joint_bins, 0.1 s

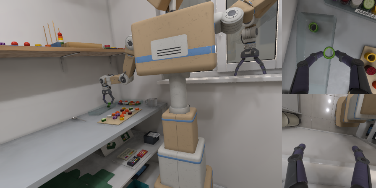R joints -32 128 14 138 -51 5 66, 248 -382 262, 0 0 -100, 0 100 0, 126, tips 0 -74 146, 0 74 147. L joints 16 25 81 69 8 -88 15, 178 723 74, 22 11 -97, 27 -96 -5, 29, tips 0 24 146, 0 -22 146. Torso joints 692. Base. Camera -886 -244 381, 85 49 -18, 47 -87 -12

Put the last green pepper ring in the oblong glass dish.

128 128 128 128 128 128 128 255 128 128 128 128 128 128 138 135 129 111 138 139 144 30 128 128 128 128 128 128 128 128 128 128
